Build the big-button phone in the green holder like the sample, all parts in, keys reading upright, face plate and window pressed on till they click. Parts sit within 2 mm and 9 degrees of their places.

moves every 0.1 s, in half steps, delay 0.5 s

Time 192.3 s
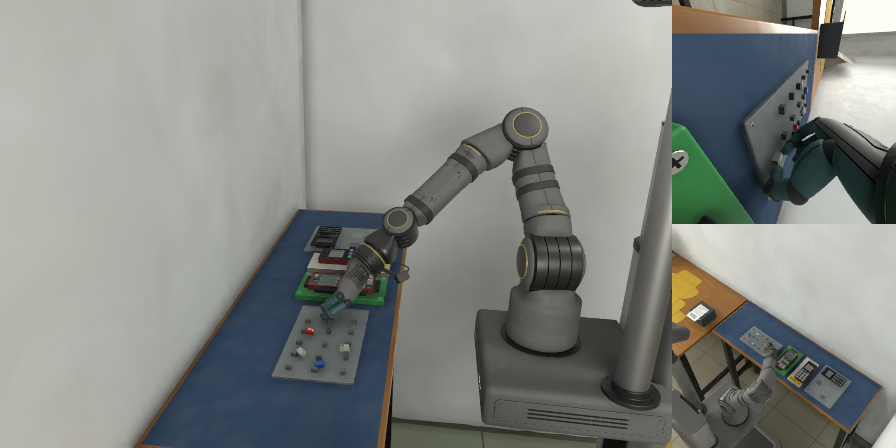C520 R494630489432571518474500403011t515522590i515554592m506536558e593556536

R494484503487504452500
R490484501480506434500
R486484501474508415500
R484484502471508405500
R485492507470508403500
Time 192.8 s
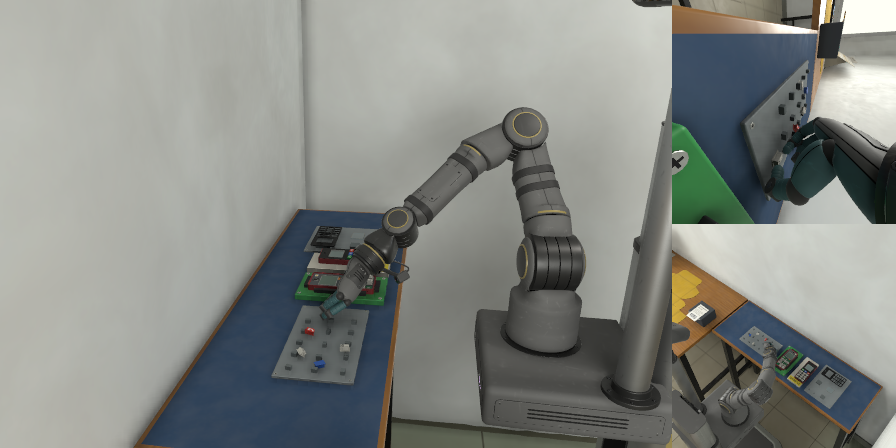C520 R494630489432572518474500403011t514523590i514555592m506536562e592556535

R489504509471508407500
R491512507477506425500
R494514503483504444500
R498510502491502467500
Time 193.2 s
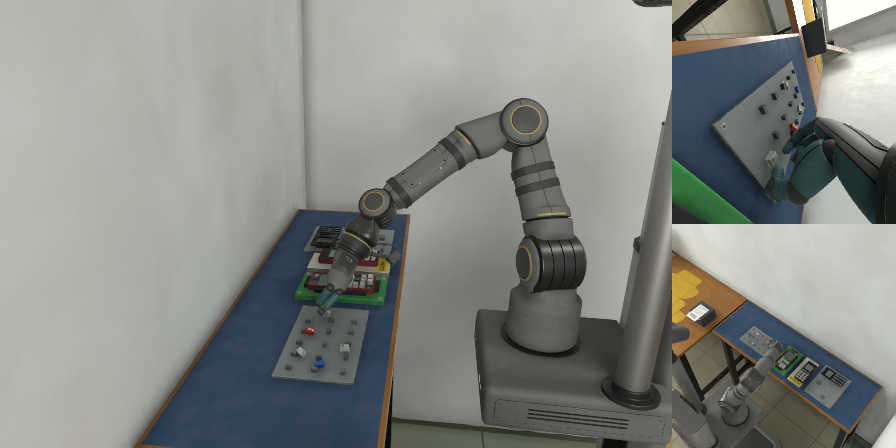C520 R494628489460591511472499404010t514523590i514556592m506536562e586549522

hold
R500502500498502496500
hold
hold
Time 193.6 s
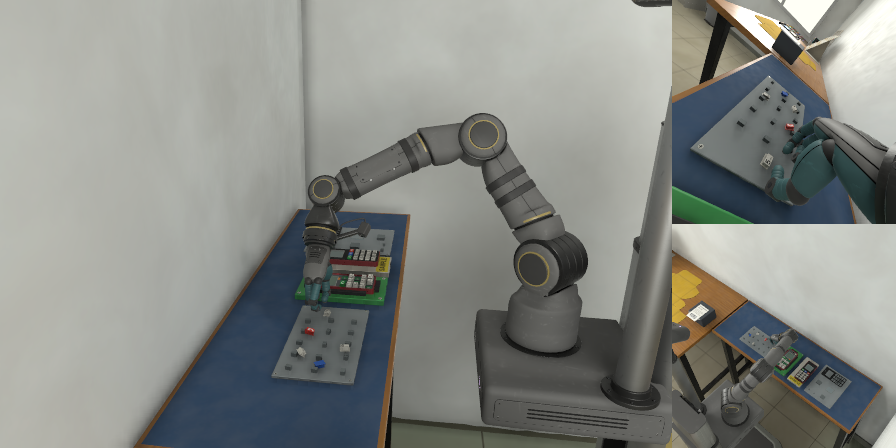C520 R493628489512599495467499406010t514523590i514556592m506536562e567557523

hold
hold
hold
R506502499500492500500
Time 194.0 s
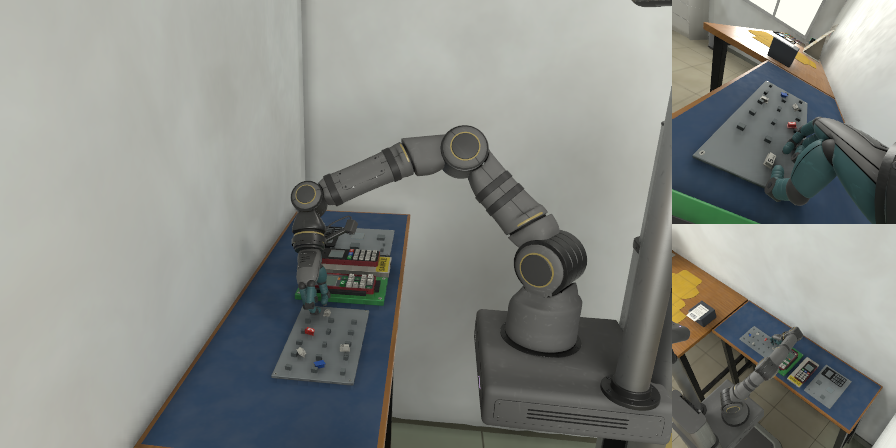C520 R493629489526596491466501406010t514523590i514556592m506536562e562562524

R512504497500486500500
R517506496500482500500
R515506495500486500500
R510504497500490500500
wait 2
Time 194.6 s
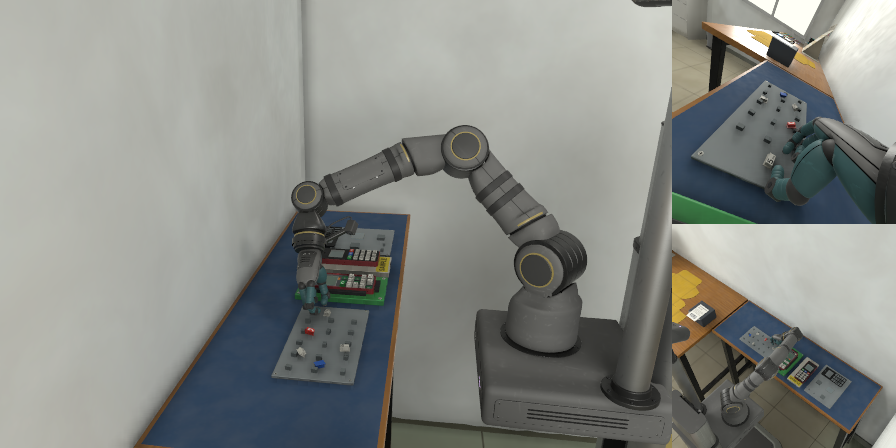C520 R493629489526596491466500406010t514523590i514556592m506536562e562562524

hold
Rt500503500i500497500
Rt501505500i501495500
Ri501495500
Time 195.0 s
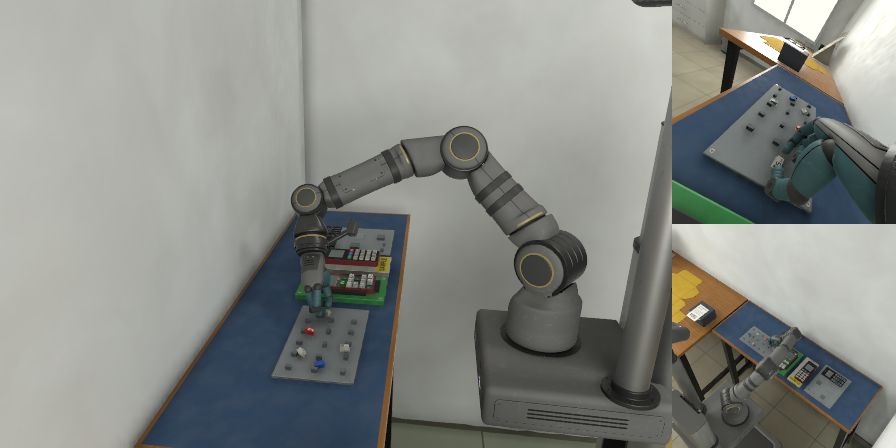C520 R496630488527596493474500403010t514523590i514556592m506536562e561562524

Ri501495500
Rt500502500i500495500
Ri500495500
Rt500499499i500498499
Rt500500498m500500498
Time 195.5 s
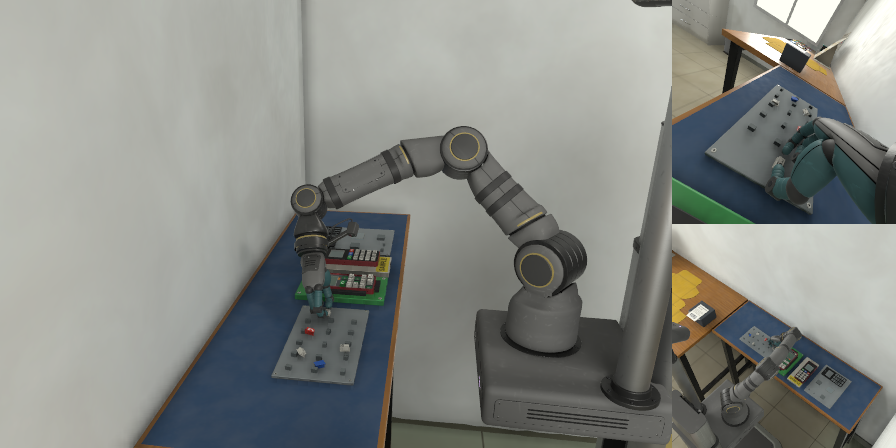C520 R496630488527596494475500403007t514525590i515553592m506536562e561563524

Rt501504498i501497498
Rt500504499m500500497
hold
Rt500503499m500500498
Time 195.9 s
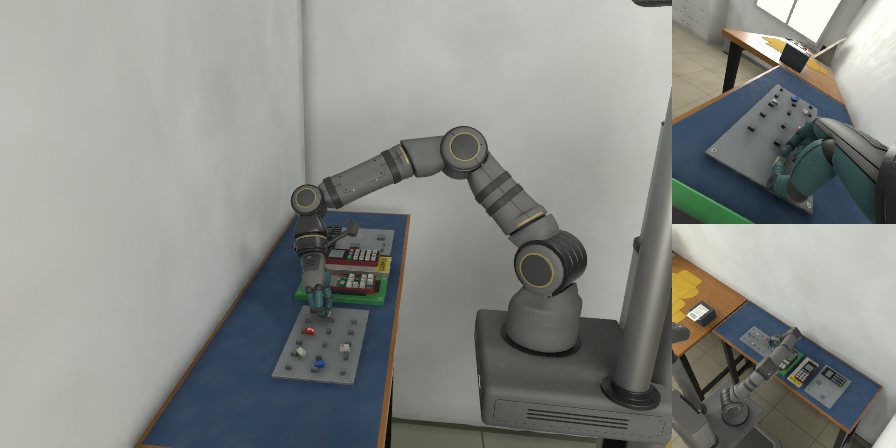C520 R496630488527596493475500403003t515527591i515549593m506536562e561562524

hold
hold
R501488506502508498500
R503478510506518499500
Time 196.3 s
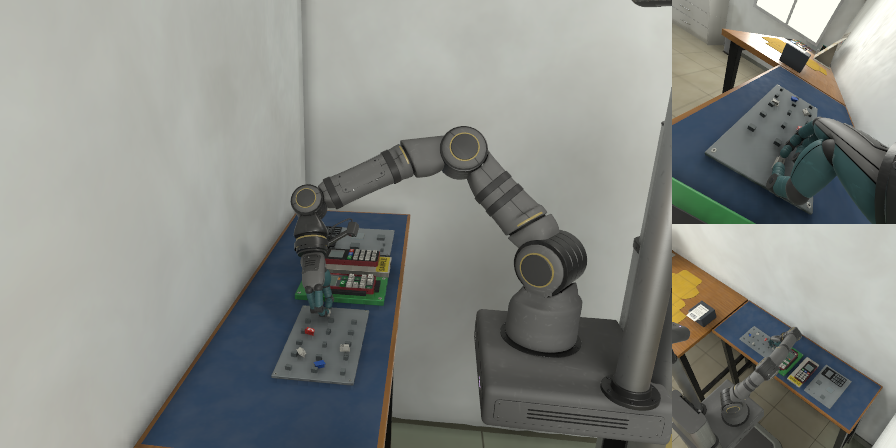C520 R496630488527596494475500403004t515526590i516548592m506536560e561563524

R500472516515540493500
R496472520521560490500
R489474525528580483500
R485474531528594479500
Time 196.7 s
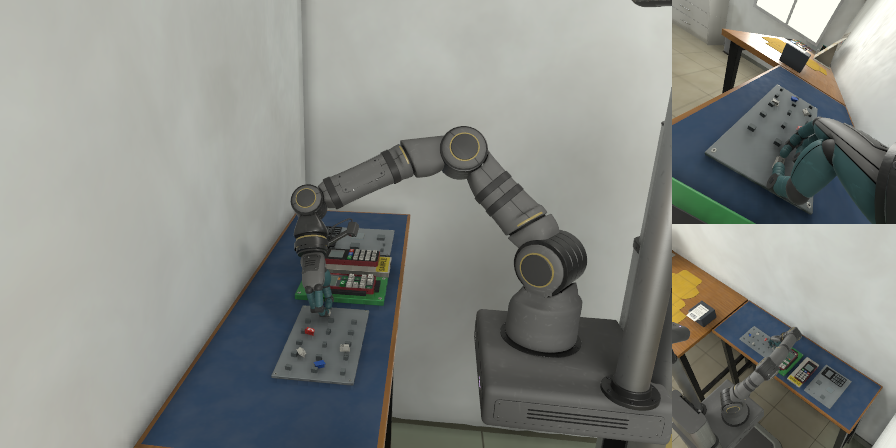C520 R496630488527596493475500403003t514526591i516548592m506536558e561563524

R486476537525602474500
R490480543521608474500
R499486548513610475500
R507490549508612477500
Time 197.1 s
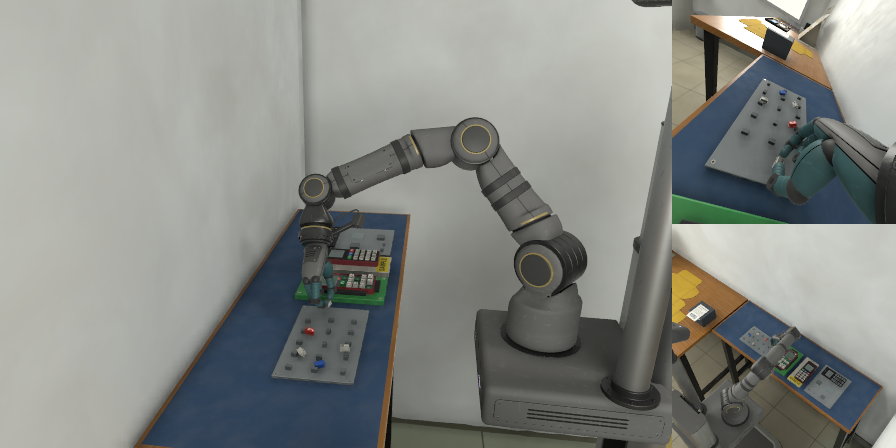C520 R496626491529595495453510412003t514526591i516548592m506536558e566558522

R515494550502614482500
R523496549501616488500
R529498547500618496500
R536498544504618502500
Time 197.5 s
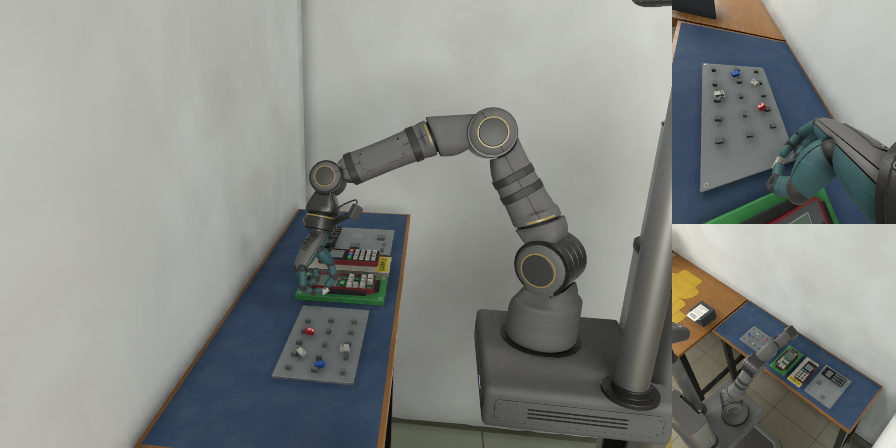C520 R494623497539591488416530455003t514526591i516548592m506536558e571551514

R540498538507618507500
R543498532511618511500
R546500527517618512500
R546500523523618512500
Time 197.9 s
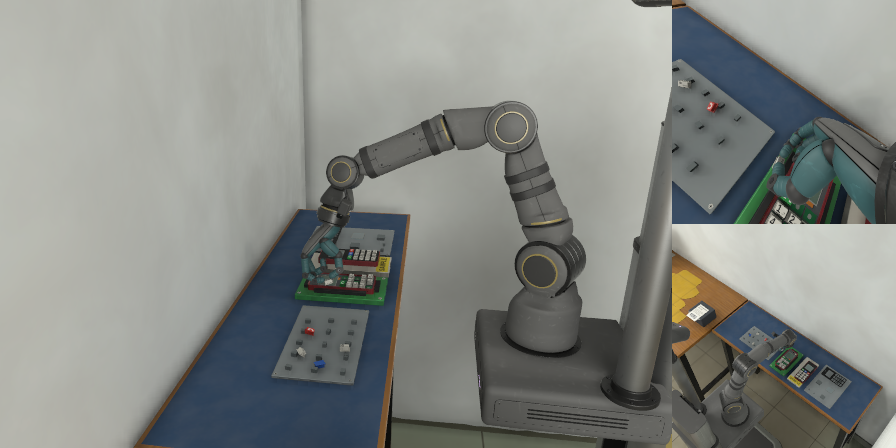C520 R497621505532588465409539516003t514526591i516548592m506536558e578546507

R544502518527614509500
R539504516530604505500
R529508511526586501500
R517512508522564498500
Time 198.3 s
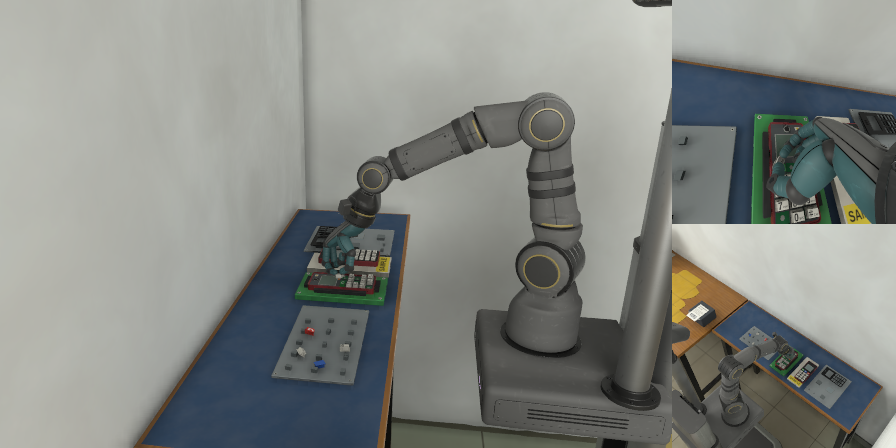C520 R502621511500590457440534572003t514526591i516548592m506536558e590542498

R508510503514538497500
hold
hold
hold
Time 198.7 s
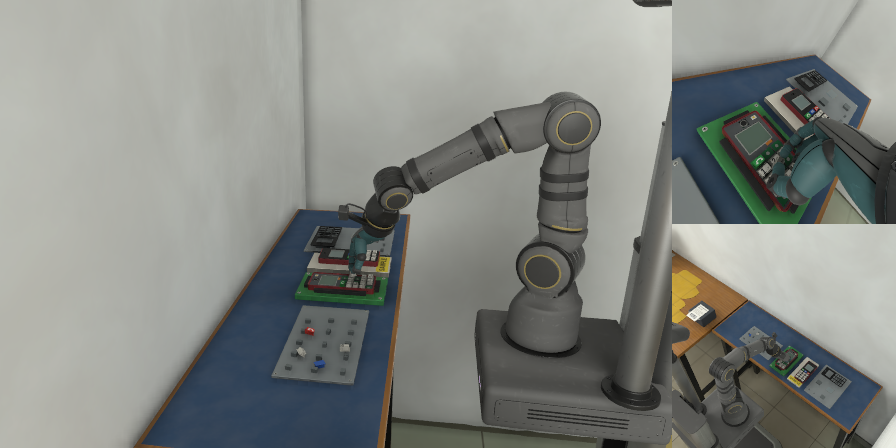C520 R509622514474594479495520598003t514526591i516548592m506536558e597541492

hold
hold
hold
R500500502
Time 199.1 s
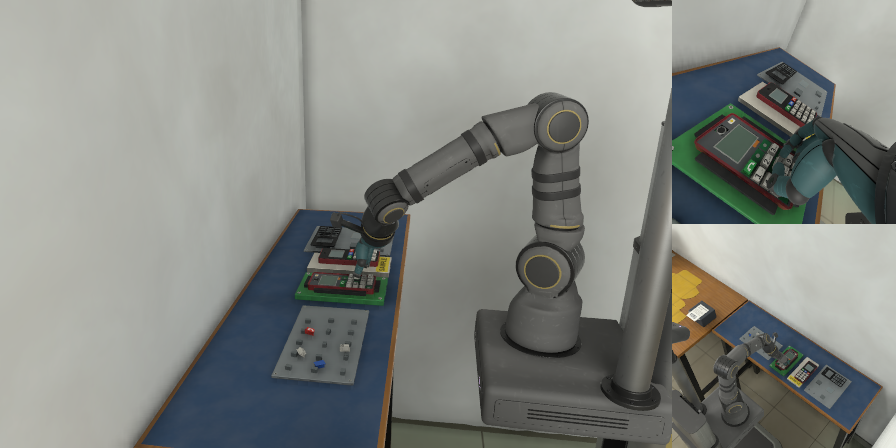C520 R511624515472596493517512598003t514526591i516548592m506536558e593542494

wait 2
R498506500501502492500
R498512500504502482500
R498516500
R498514500
R498508504500500496500
R495504506
hold
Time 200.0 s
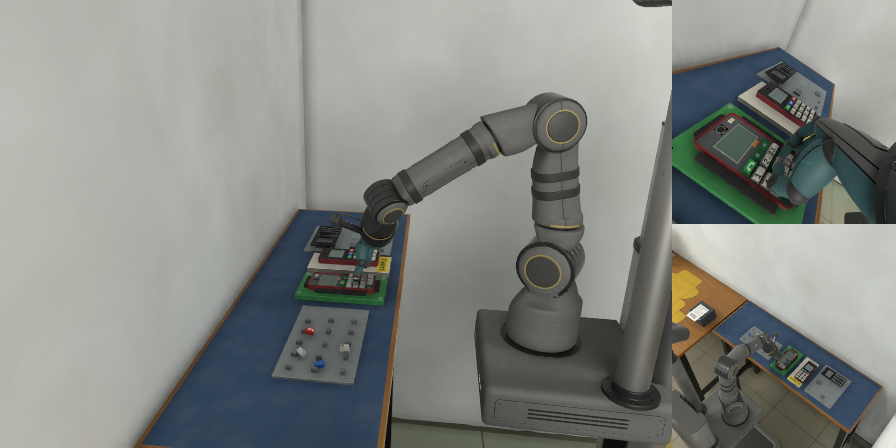C520 R511624515472596493517512598003t514526591i516548592m506536558e592542494

hold
R500500504
hold
hold
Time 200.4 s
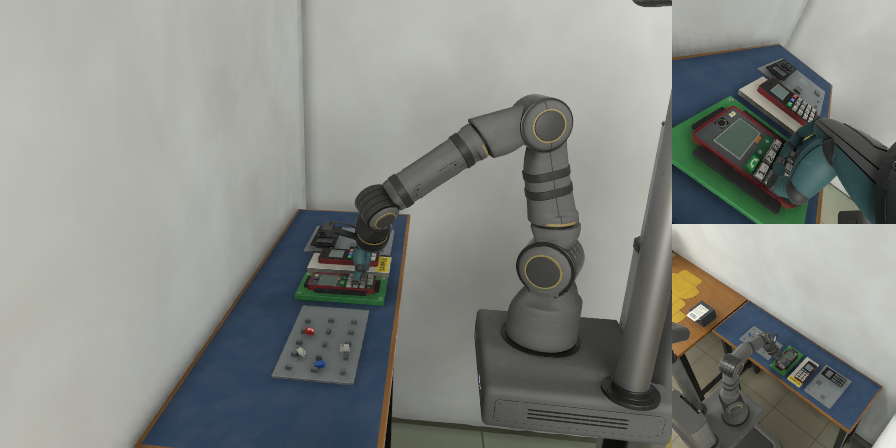C520 R511626515480598495519509598003t514526591i516548592m506536558e587542497

Rt501502499i500499499
Rt500501500i500501500
Rt500499500
Rt500498500i500502500
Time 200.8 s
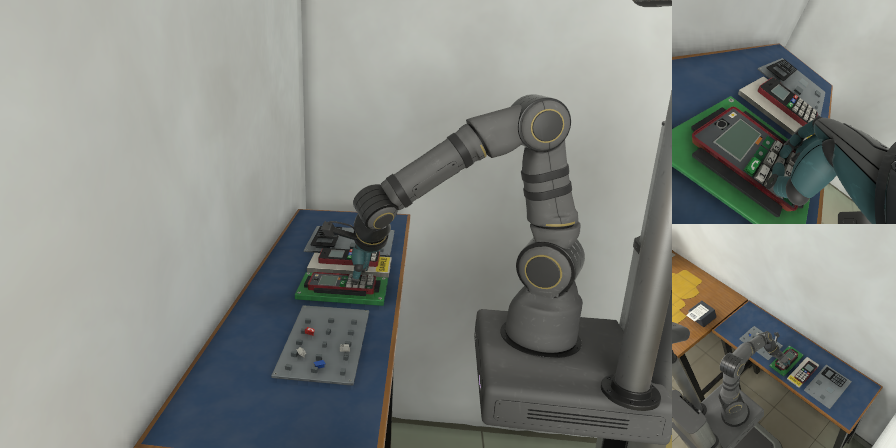C520 R510626516480598495519509598004t514526591i516548592m506536558e587543497

Rt500497499i500503500
Rt500497500i500505500
Rt500499500i499505500m500500502
Rt500501500m500500503
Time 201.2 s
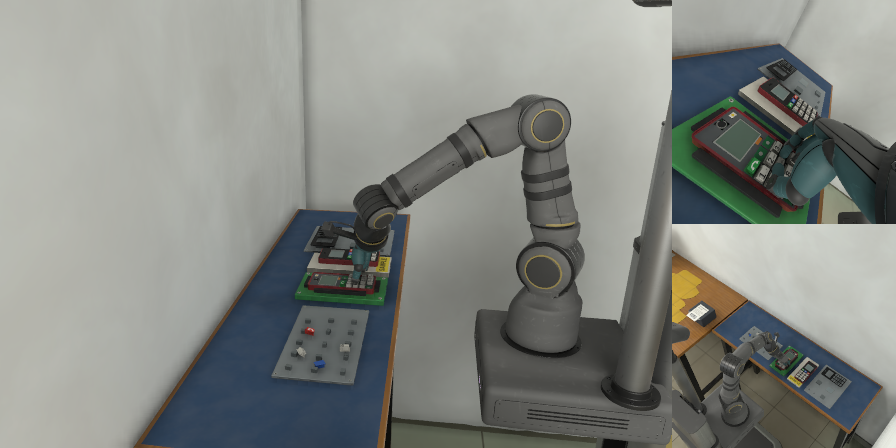C520 R510626516480598495519509598004t515525591i516548592m506536558e587543497

Rt500502500m500500503
Rm499500503
hold
hold
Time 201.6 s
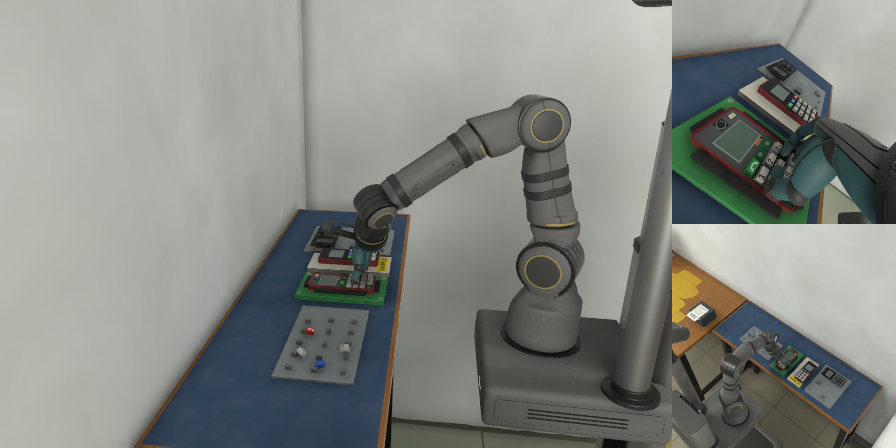C520 R510626516480598495519509598008t514523590i516551592m506536558e587543497

R499486490498492502500t500499500i500501500
R496474478496480502500
R493468453490456503500
R489474431484432502500
R485484406480408502500e561498454
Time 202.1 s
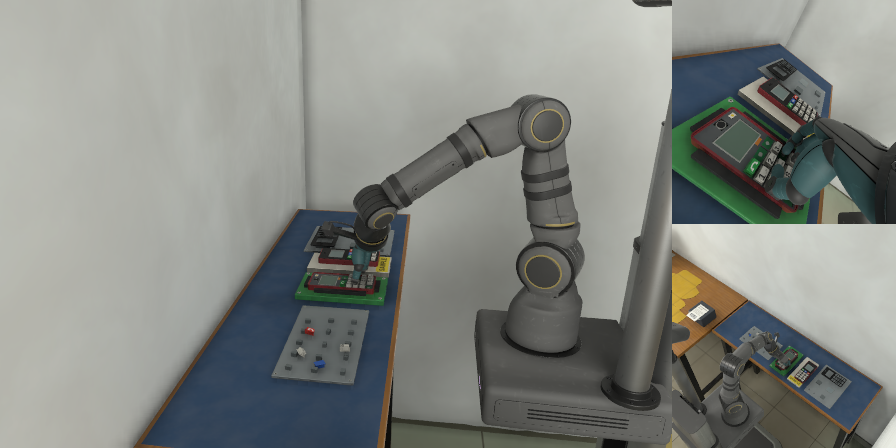C520 R510626516480598495519509598009t514524591i515555592m505536562e587543497

R483490392482392502500e552500463
R480494381488384503500
R480498375493382505500
R480504373499382512500
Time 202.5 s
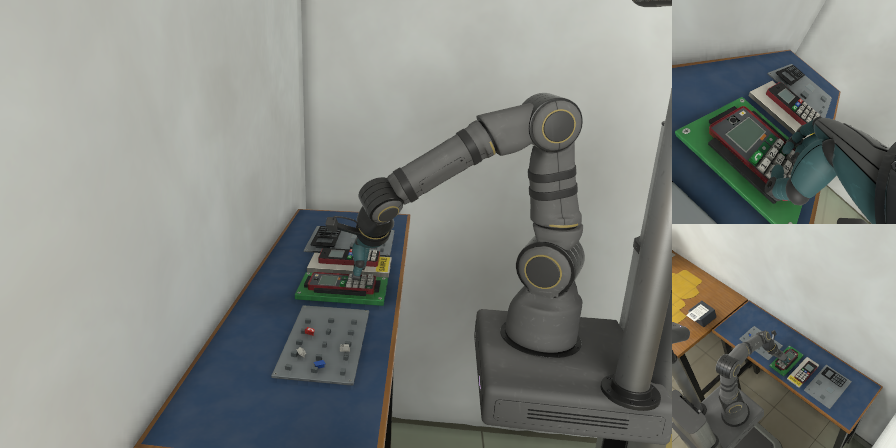C520 R510623512480598491509511599010t514523591i515555592m505536562e590542495

R482510376504384519500
R483520384506392525500
R484528394503402528500
R490534419500422524500
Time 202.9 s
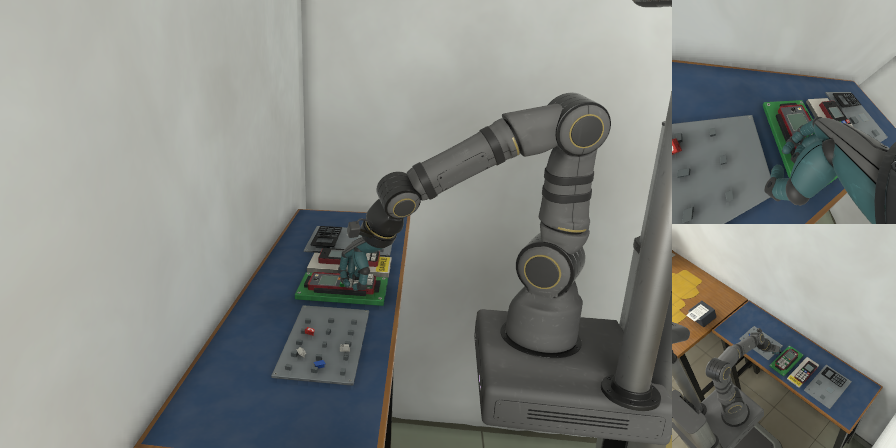C520 R507621492492595471447521582010t514523591i515555592m505536562e599542489

R491534445498444520500
R495526471499468512500
hold
hold
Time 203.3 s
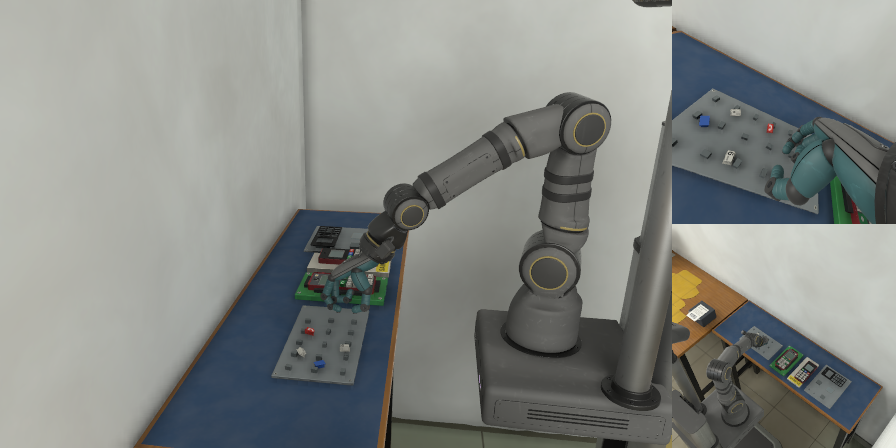C520 R505623471502596472406511533010t514523591i515555592m505536562e600542490

hold
hold
hold
hold
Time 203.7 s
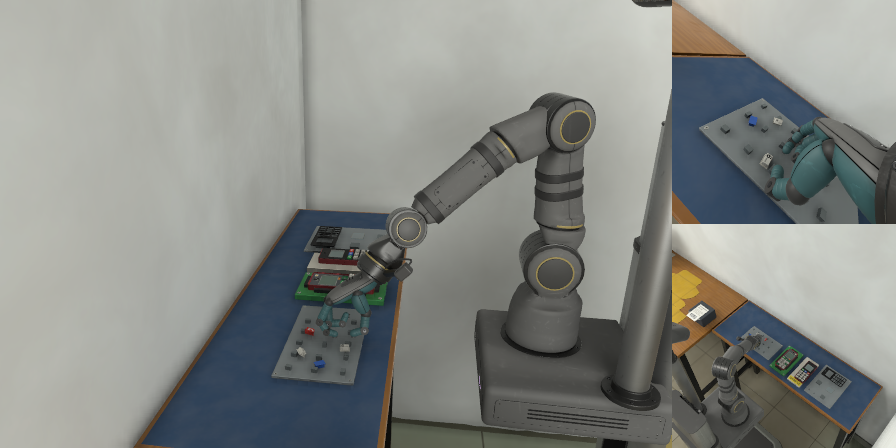C520 R504628462501596473400501503010t514523591i515555592m505536562e595542492

hold
R501504494
R499510488500498502500
R500514484
R499512486
R499508490
hold
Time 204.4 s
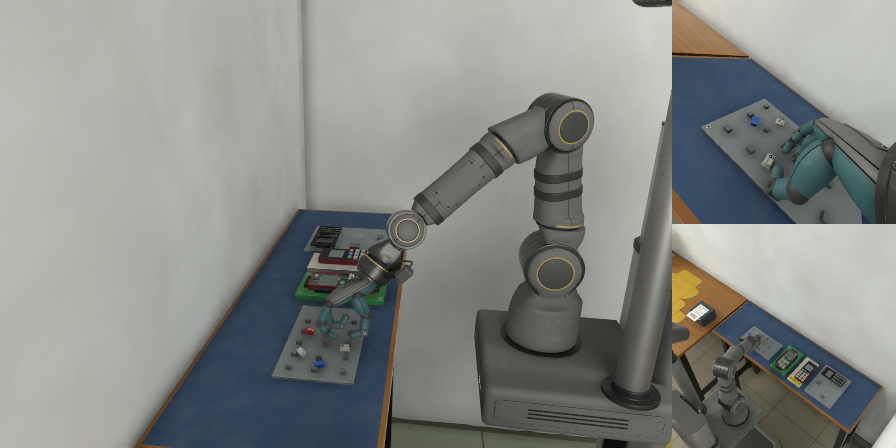C520 R504628462500596472400500501010t514523591i515555592m505536562e594542492

hold
hold
R500498502t500503500i500497500
Rt500505500i500495500
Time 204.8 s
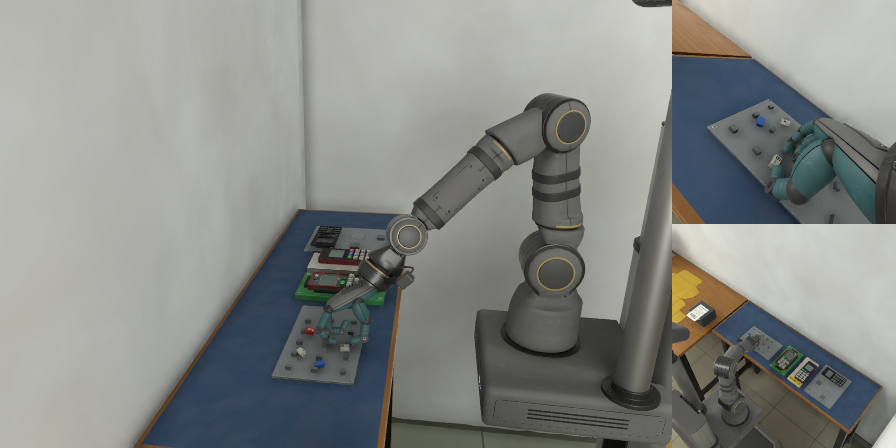C520 R504630460500596472400500500010t514523591i515555592m505536562e592542492

Ri500495500
Ri500495500
Ri500495500
Rt500501500i500495500
Rt500499499i500498499m500501500
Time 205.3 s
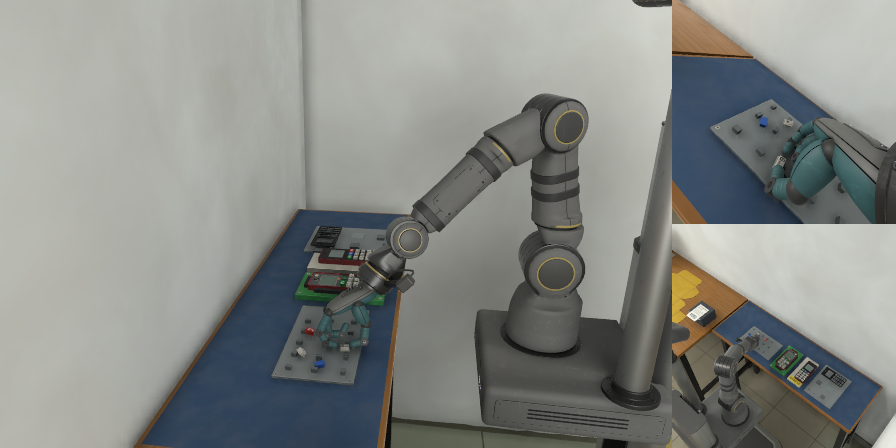C520 R504631459500596472400500500010t514523591i515555592m505536562e592542492

Rm500500498
Rt501503498i501496498
Rm500500497
hold
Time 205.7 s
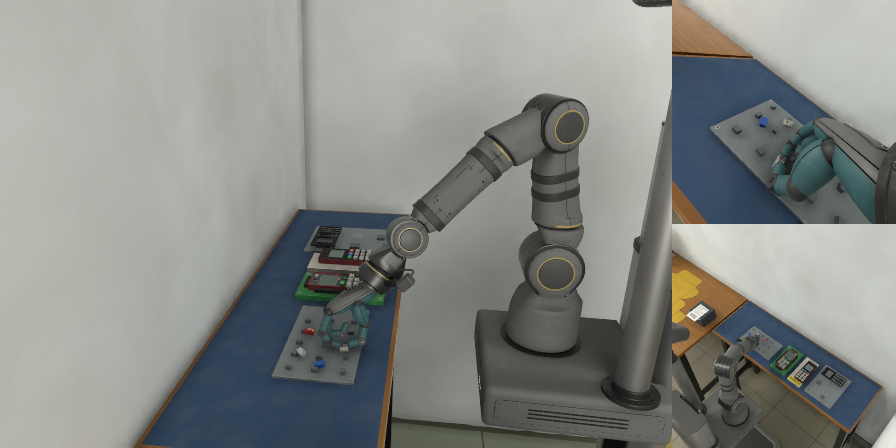C520 R504631459500596472400500500003t514527591i515550592m505536562e592542492

Ri500497499m500500498
Rt500503499m500500498
hold
hold
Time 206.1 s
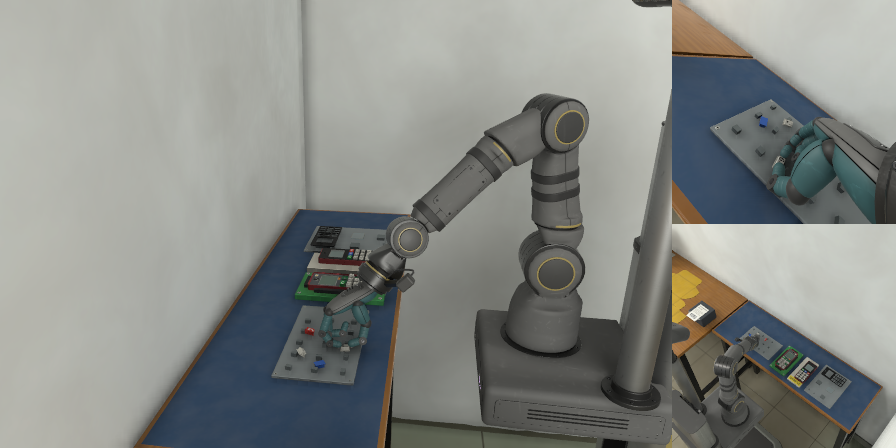C520 R504631459500596472400500500004t514526590i515548592m505536561e592542492

R500490502
R499482506500498498500
R500470522501486494500
R502464540501470490500
R505458571501444486500
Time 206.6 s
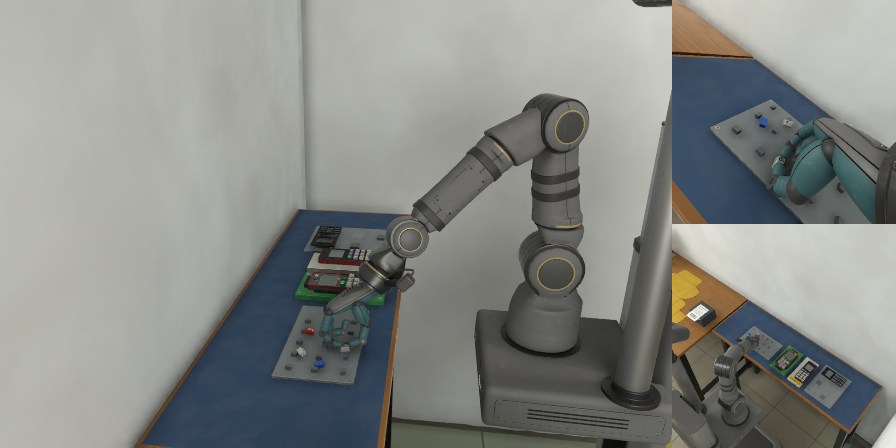C520 R504631459500596472400500500004t515526591i515548592m505536558e592542492

R508456601502422484500
R511464632501406488500
R515474652501396494500
R520488665494392501500
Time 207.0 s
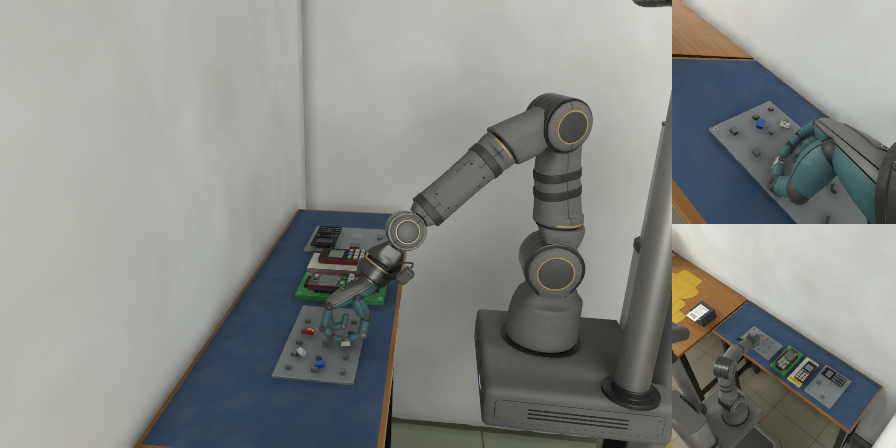C520 R504628460501596473400501498004t514526591i515548592m505536557e593542492

R521498669487392509500
R522506661477400514500
R522510647471410513500
R519518616473428511500
